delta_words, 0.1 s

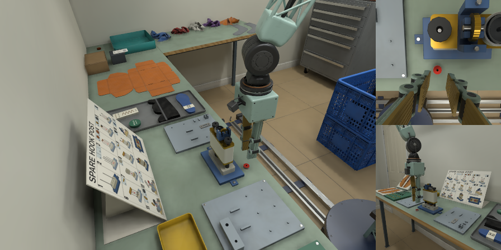R 170 565 573, 1 100 0, -22 0 98, 34. Base. Camera 647, -5 61 79, 100 8 0

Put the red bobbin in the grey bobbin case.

R right 6 down 23 near 2 cw 5 tipleft 1 B500500500
